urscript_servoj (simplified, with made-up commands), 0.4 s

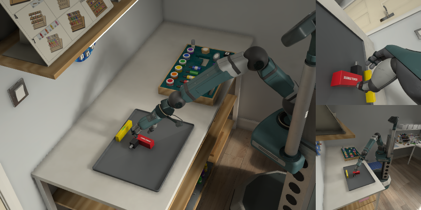R joints -57 32 92 5 -26, 433 577 81, 38 10 -92, 21 96 19, 50, tips 15 14 125, 21 79 126, 4 80 126. Torso joints 470. Base. Camera -615 1258 1338, 60 -45 -66, -63 -77 -6
servoj([-0.9976, 0.5549, 1.6039, 0.0802, -0.4488])
rq_move(122)
set_thumb([0.015, 0.014, 0.125])
set_index([0.021, 0.079, 0.126])
set_middle([0.004, 0.080, 0.126])
set_torso([0.470])
set_base([0.000, 0.000, 0.0000])

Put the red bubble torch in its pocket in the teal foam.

servoj([-1.0185, 0.5334, 1.6417, 0.0937, -0.8352])
rq_move(121)
set_index([0.021, 0.080, 0.126])
set_base([0.000, 0.000, -0.0001])
